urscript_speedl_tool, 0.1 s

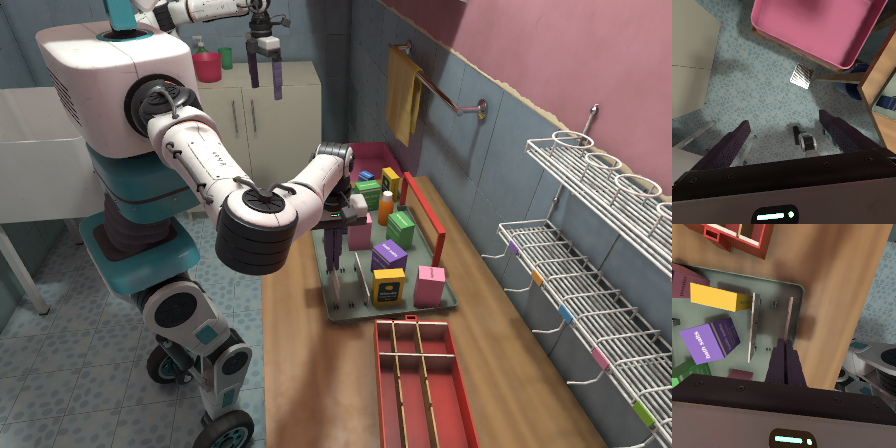R 4 613 651, 0 100 0, -98 0 -18, 2. L -220 461 1314, 0 100 0, 65 0 -76, 128. Base. Camera 687, 1 61 79, 100 -2 0

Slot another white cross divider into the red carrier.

speedl(in_tool([0.133, -0.041, -0.077, 0.00, -0.02, -0.64]), a=5) # right
rq_move(255) # right
speedl(in_tool([0.000, 0.000, 0.000, 0.00, 0.00, 0.00]), a=5) # left
rq_move(0) # left
set_base([0.000, 0.000, 0.00])
